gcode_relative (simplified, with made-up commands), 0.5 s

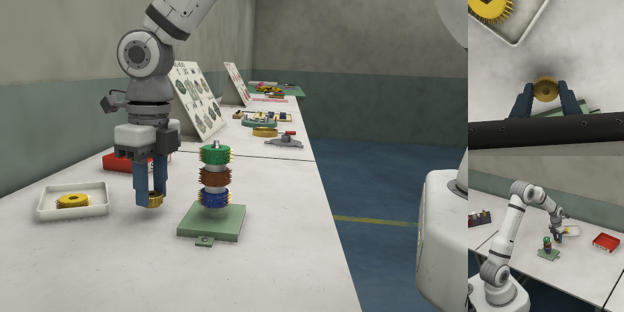R 572 179 39, -1 -1 -100, 5 -100 1, 36. Camera 196 607 254, 45 -86 -25, -88 -47 4

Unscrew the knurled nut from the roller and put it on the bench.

G91 G1 X0.6 Y0.0 Z-17.2 A0.2 B0.1 C-0.3 S0.0
